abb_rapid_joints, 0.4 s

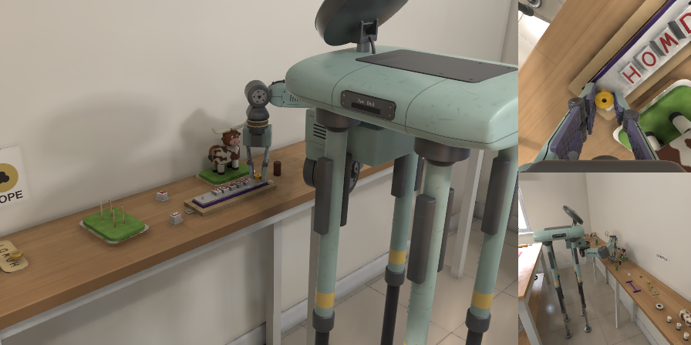R joints 76 101 -74 132 109 -95 -75, 559 -44 910, 0 0 -100, 72 70 0, 25. Torso joints 620. Base. Camera -578 923 1554, 70 -60 -40, -65 -76 0
MoveAbsJ [75.8,100.8,-73.5,132.1,109.1,-94.7,-75.4], vmax, fine, tool0;
g_MoveTo 24.9;
Set_torso [619.8];
Set_base [0.0,0.0,0.0];

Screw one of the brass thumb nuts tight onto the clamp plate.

MoveAbsJ [77.4,106.9,-76.2,131.9,111.8,-88.6,-35.3], vmax, fine, tool0;
g_MoveTo 17.5;
Set_base [0.0,0.1,0.0];
